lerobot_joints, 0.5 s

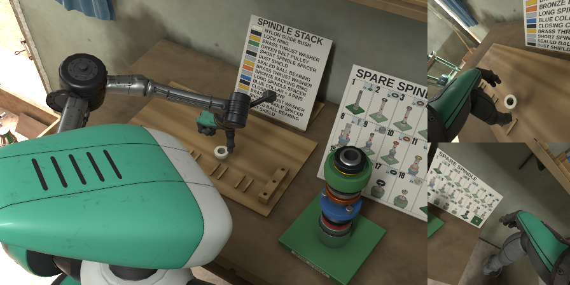R joints 106 75 -49 96 -96 101 -163, 466 -406 405, 2 0 -100, 100 3 2, 96, tips 15 -12 123, 21 106 124, 4 106 125, -13 107 122, -28 104 102. L joints 111 40 -113 101 68 -98 130, 534 229 82, 1 1 -100, -35 -94 -1, 72, tips 16 -3 125, 24 -90 125, 6 -91 125, -9 -40 66, -22 -39 59. Torso joints 226. Base. Camera -149 -341 1050, 51 44 -74, 61 -79 -5
{"right_j1.pos": 105.6, "right_j2.pos": 74.6, "right_j3.pos": -49.4, "right_j4.pos": 96.1, "right_j5.pos": -95.8, "right_j6.pos": 101.0, "right_j7.pos": -163.2, "right_grip.pos": 100, "right_thumb_x.pos": 14.9, "right_thumb_y.pos": -12.0, "right_thumb_z.pos": 123.1, "right_index_x.pos": 21.1, "right_index_y.pos": 105.6, "right_index_z.pos": 124.2, "right_middle_x.pos": 3.9, "right_middle_y.pos": 106.3, "right_middle_z.pos": 125.3, "right_ring_x.pos": -12.5, "right_ring_y.pos": 106.7, "right_ring_z.pos": 121.6, "right_little_x.pos": -28.1, "right_little_y.pos": 104.4, "right_little_z.pos": 102.2, "left_j1.pos": 111.0, "left_j2.pos": 39.6, "left_j3.pos": -113.2, "left_j4.pos": 100.8, "left_j5.pos": 67.7, "left_j6.pos": -97.7, "left_j7.pos": 130.0, "left_grip.pos": 75, "left_thumb_x.pos": 15.5, "left_thumb_y.pos": -3.2, "left_thumb_z.pos": 124.6, "left_index_x.pos": 23.8, "left_index_y.pos": -90.2, "left_index_z.pos": 125.3, "left_middle_x.pos": 6.1, "left_middle_y.pos": -90.7, "left_middle_z.pos": 124.9, "left_ring_x.pos": -9.5, "left_ring_y.pos": -40.3, "left_ring_z.pos": 65.5, "left_little_x.pos": -21.6, "left_little_y.pos": -38.8, "left_little_z.pos": 59.2, "t1.pos": 226.4, "forward.pos": 0.0, "left.pos": 0.0, "turn_left.pos": 0.0}

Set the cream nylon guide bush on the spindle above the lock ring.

{"right_j1.pos": 105.6, "right_j2.pos": 74.6, "right_j3.pos": -49.4, "right_j4.pos": 96.1, "right_j5.pos": -95.8, "right_j6.pos": 101.0, "right_j7.pos": -163.2, "right_grip.pos": 100, "right_thumb_x.pos": 14.9, "right_thumb_y.pos": -12.0, "right_thumb_z.pos": 123.1, "right_index_x.pos": 21.1, "right_index_y.pos": 105.6, "right_index_z.pos": 124.3, "right_middle_x.pos": 3.9, "right_middle_y.pos": 106.3, "right_middle_z.pos": 125.3, "right_ring_x.pos": -12.6, "right_ring_y.pos": 106.7, "right_ring_z.pos": 121.6, "right_little_x.pos": -28.1, "right_little_y.pos": 104.3, "right_little_z.pos": 102.2, "left_j1.pos": 108.5, "left_j2.pos": 39.0, "left_j3.pos": -113.8, "left_j4.pos": 99.9, "left_j5.pos": 66.1, "left_j6.pos": -96.4, "left_j7.pos": 131.5, "left_grip.pos": 51, "left_thumb_x.pos": 15.3, "left_thumb_y.pos": -15.0, "left_thumb_z.pos": 124.6, "left_index_x.pos": 23.8, "left_index_y.pos": -78.2, "left_index_z.pos": 125.3, "left_middle_x.pos": 6.1, "left_middle_y.pos": -77.6, "left_middle_z.pos": 124.9, "left_ring_x.pos": -9.5, "left_ring_y.pos": -40.4, "left_ring_z.pos": 65.5, "left_little_x.pos": -21.5, "left_little_y.pos": -38.8, "left_little_z.pos": 59.3, "t1.pos": 226.4, "forward.pos": 0.1, "left.pos": -0.1, "turn_left.pos": 0.0}
